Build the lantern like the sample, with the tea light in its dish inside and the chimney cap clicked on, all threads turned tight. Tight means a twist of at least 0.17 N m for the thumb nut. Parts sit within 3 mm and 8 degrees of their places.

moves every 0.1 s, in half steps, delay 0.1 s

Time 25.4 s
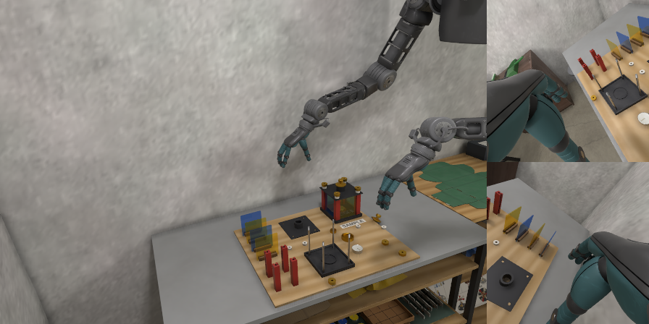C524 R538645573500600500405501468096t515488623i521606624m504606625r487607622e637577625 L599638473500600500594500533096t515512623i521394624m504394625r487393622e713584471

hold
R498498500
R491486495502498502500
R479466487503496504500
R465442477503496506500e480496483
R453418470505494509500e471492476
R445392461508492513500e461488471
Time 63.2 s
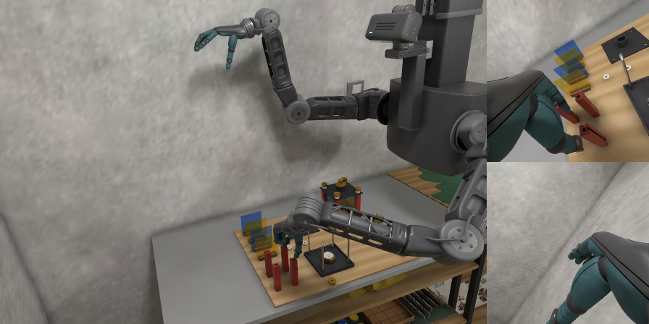C524 R470533548443581486422441480096t515488623i521606624m504606625r487607622e541592580 L518673468499600500552501415024t515482624i515428625m506456574r490460566e613642424

L507502495500526500500i500501500m500500501r500500501
L504502497498518500500t500493499i500508498m500500498r500500499
L504500499498512500500t500498500i500502500m500500499r500499500
L502500500500506500500t500492499i500507499m500500499r500500498
Lt499502501i499495501m500500502r500500501
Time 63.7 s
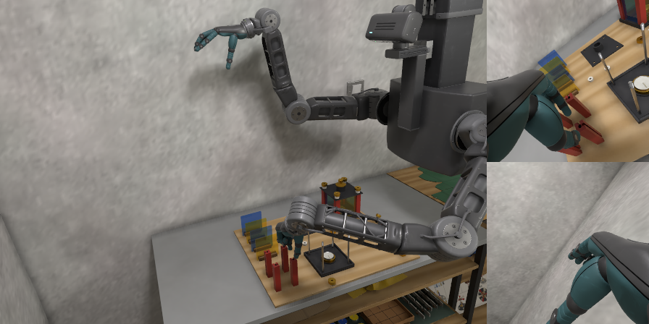C524 R470533548443581487422441480096t515488623i521606624m504606625r487607622e541592580 L520673467500600500533500406014t515474624i516435624m506456573r490460565e610641425

L500500500t500503501
hold
Lt500502500
L500508500
L500518502
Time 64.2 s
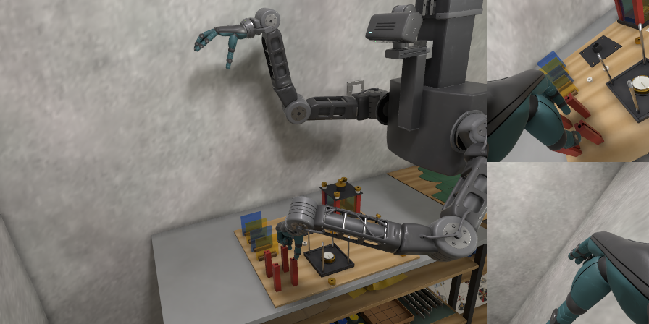C524 R470533548443581486422441480096t515488623i521606624m504606625r487607622e541592580 L520673467500600500532500405019t515477625i515430625m506456574r490460566e610641425

L499532504
L498540504
L498542502
L500534500
L500522500
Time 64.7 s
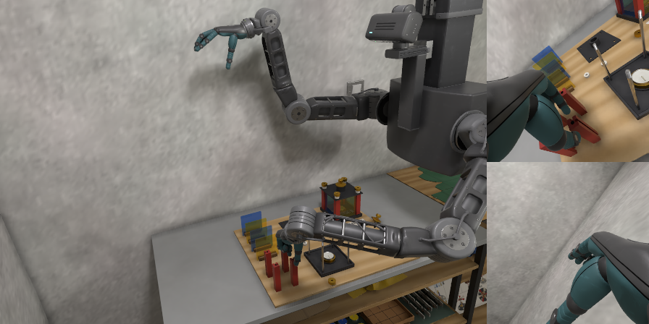C524 R470533548443581487422441480096t515488623i521606624m504606625r487607622e541592580 L519681467500600500532500405019t515477624i515430625m506456574r490460566e610643427

L500512500500498500500
hold
hold
hold
Lt500495500i500504500
hold
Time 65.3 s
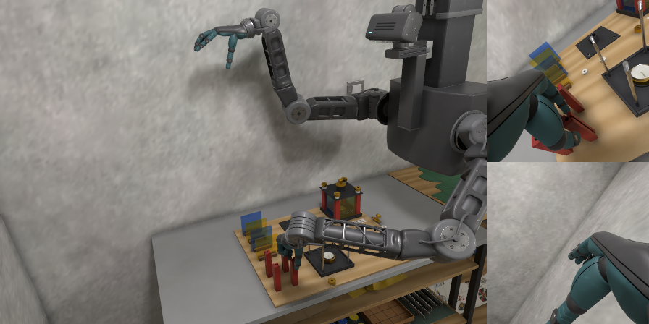C524 R470533548443581486422441480096t515488623i521606624m504606625r487607622e541592580 L519684467500600500533500406019t515477624i515430625m506456574r490460566e611644427

Lt500495500i500504500
Lt500496500i500504500
Lt500496500i500504500
Li500504500
Lt500496500i501505500
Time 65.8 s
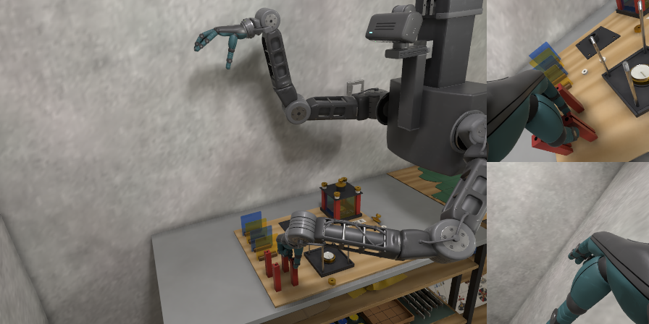C524 R470533548443581486422441480096t515488623i521606624m504606625r487607622e541592580 L520684467500600500533500406008t515469624i515436625m506456574r490460566e611644427

Lt500496500i501505500
Lt500500499i500501500
Lt501493498i501507498m500500499r500500499
Lt501486495i502513495m500500497r500500497
Lt502481494i503517493
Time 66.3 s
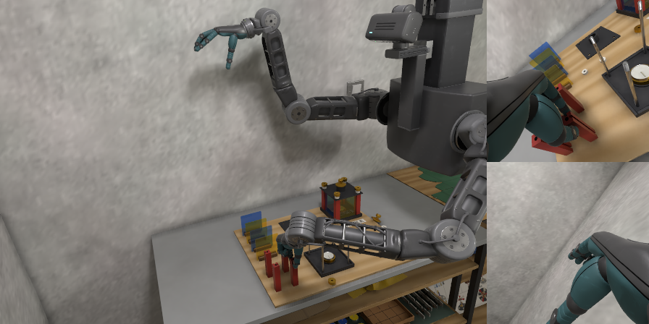C524 R470533548443581486422441480096t515488623i521606624m504606625r487607622e541592580 L520684467500600500533500406005t515468624i516439625m506456574r490460565e611644427

Lm500500497r500500497
Li502516494m500500497r500500497
Lm500500497
Lm500500497r500500497
hold
